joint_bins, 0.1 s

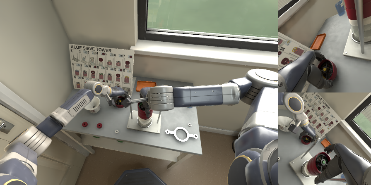R joints 34 80 -98 121 40 -84 85, 422 -65 187, 0 0 -100, 100 9 0, 92, tips 15 -7 125, 24 101 125, 6 100 125, -10 40 66, -22 39 60. L joints 33 49 -77 68 65 -51 -29, 561 73 30, 0 0 -100, -58 82 -1, 70, tips 16 -5 124, 24 -89 125, 6 -90 125, -10 -43 56, -22 -42 51. Torso joints 609. Base. Head -5 52. Camera 110 -7 683, 62 -6 -79, -9 -100 0

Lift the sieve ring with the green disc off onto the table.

128 128 128 128 128 128 128 244 128 128 128 128 128 128 128 128 128 128 128 128 128 128 128 128 128 128 128 128 128 128 146 128 128 128 128 128 128 128 128 128 128 128 128 128 128 128 128 128 128 128 128 128
